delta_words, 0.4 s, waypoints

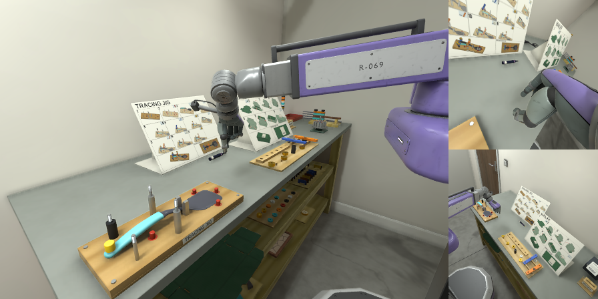R 4 227 692, -1 100 1, 19 0 98, 13, tips 15 25 122, 15 70 123, 6 36 87, -9 32 78, -18 32 70. Base. Camera 358, 0 32 95, 100 1 0

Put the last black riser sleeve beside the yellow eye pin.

R right 94 up 6 away 114 cw 17 tipright 1t500500500i500500500m500500500r500500499l500501500 B500500500
